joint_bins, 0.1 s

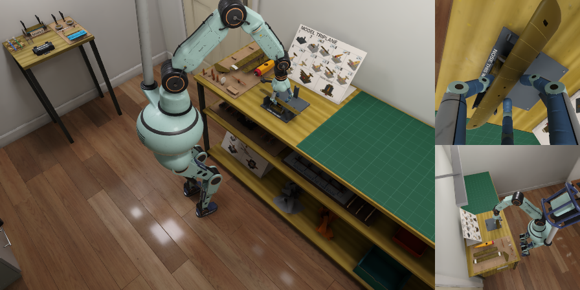R joints 21 33 105 10 31 -40, 467 -172 874, 9 1 -100, 98 20 9, 50, tips 0 -34 147, 29 17 146, -28 16 147. Torso joints 278. Base. Camera -402 -1114 2016, 29 57 -77, 86 -50 -4

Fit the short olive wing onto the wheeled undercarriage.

128 128 128 128 128 128 103 128 125 128 131 129 128 125 129 128 128 128 128 128
